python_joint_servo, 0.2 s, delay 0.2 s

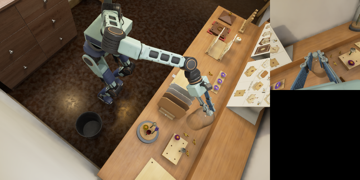R joints -117 -64 -103 92 63 -44 70, 755 -239 208, 78 -26 -57, -31 -95 1, 23. Torso joints 354. Base. Camera 465 -696 991, -11 42 -90, 88 46 11
arm.servo_j([-2.042, -1.125, -1.789, 1.614, 1.100, -0.772, 1.222])
arm.gripper.move(0.023)
torso.move(0.354)
base.move(0.000, 0.000, 0.000)

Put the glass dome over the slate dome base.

arm.servo_j([-2.034, -1.081, -1.752, 1.589, 1.195, -0.785, 1.148])
arm.gripper.move(0.012)
